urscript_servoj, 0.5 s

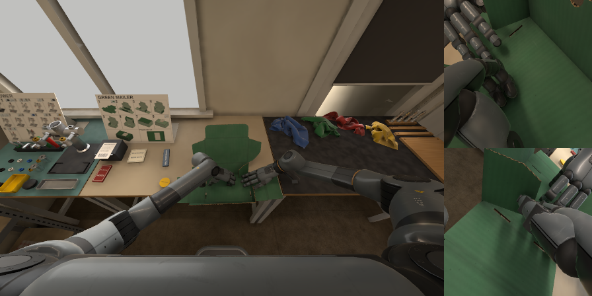R joints 39 56 -83 67 -45 44 68, 461 -209 810, 2 1 -100, -8 100 1, 27, tips 58 103 73, 33 143 97, 6 151 104, -22 141 101. L joints 19 19 -47 86 47 -62 -45, 459 4 806, 1 12 -99, -6 99 12, 79, tips 18 13 122, 27 -81 104, 6 -84 109, -16 -79 105. Torso joints 801. Base. Head 0 52. Camera 122 0 1549, 62 0 -79, 0 -100 0
servoj([0.6885, 0.9707, -1.4547, 1.1743, -0.7939, 0.7741, 1.1806]) # right
rq_move(182) # right
set_thumb([0.058, 0.103, 0.073]) # right
set_index([0.033, 0.143, 0.097]) # right
set_middle([0.006, 0.151, 0.104]) # right
set_ring([-0.022, 0.141, 0.101]) # right
servoj([0.3396, 0.3263, -0.8243, 1.4981, 0.8288, -1.0832, -0.7871]) # left
rq_move(46) # left
set_thumb([0.018, 0.013, 0.122]) # left
set_index([0.027, -0.081, 0.104]) # left
set_middle([0.006, -0.084, 0.109]) # left
set_ring([-0.016, -0.079, 0.105]) # left
set_torso([0.801])
set_base([0.000, 0.000, 0.0000])
set_head([-0.0008, 0.9083])

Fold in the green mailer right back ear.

servoj([0.6064, 1.0993, -1.3891, 1.2064, -0.7216, 0.7971, 1.1175]) # right
rq_move(183) # right
set_thumb([0.058, 0.103, 0.074]) # right
set_middle([0.006, 0.152, 0.102]) # right
set_ring([-0.022, 0.145, 0.094]) # right
servoj([0.3389, 0.3229, -0.8241, 1.4689, 0.8509, -1.0706, -0.8123]) # left
rq_move(86) # left
set_thumb([0.018, 0.007, 0.124]) # left
set_index([0.028, -0.081, 0.105]) # left
set_middle([0.006, -0.085, 0.111]) # left
set_ring([-0.015, -0.079, 0.106]) # left
set_head([-0.0025, 0.9081])
